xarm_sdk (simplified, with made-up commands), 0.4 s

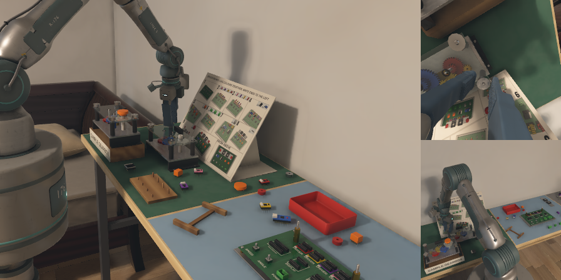R 475 413 904, 5 14 -99, 34 93 14, 30. Base. Camera 468 -1031 1363, 10 93 -35, 99 -9 5
arm.set_servo_cartesian([475.2, 412.8, 903.5, 171.7, 0.0, 160.0])
arm.set_gripper_position(286)
base.move(0.0, 0.0, 0.0)

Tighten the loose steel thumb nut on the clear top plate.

arm.set_servo_cartesian([462.9, 412.1, 903.5, 171.8, -0.4, 208.5])
base.move(-0.1, 0.2, 0.0)
